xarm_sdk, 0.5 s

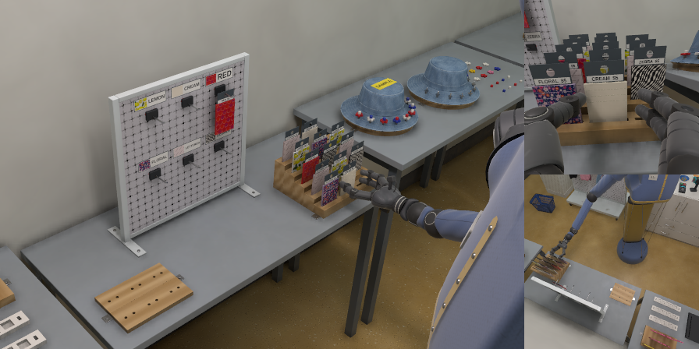R 484 -1007 845, 89 -46 -5, -46 -88 -12, 85, tips 0 -55 177, 15 53 178, -15 53 178. Base. Camera 221 834 2076, 26 -79 -56, -94 -34 5
arm.set_servo_cartesian([484.1, -1007.5, 844.7, -114.3, -82.6, -93.2])
arm.set_gripper_position(474)
arm.move_thumb(0.0, -54.5, 176.8)
arm.move_index(15.2, 52.8, 178.3)
arm.move_middle(-15.2, 53.2, 178.0)
base.move(0.0, 0.0, 0.0)

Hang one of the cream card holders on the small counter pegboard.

arm.set_servo_cartesian([491.3, -1013.5, 853.8, -115.1, -82.5, -92.5])
arm.set_gripper_position(475)
arm.move_thumb(0.0, -54.8, 176.8)
arm.move_index(15.2, 52.4, 178.2)
arm.move_middle(-15.2, 53.7, 178.0)
base.move(0.1, 0.0, 0.0)
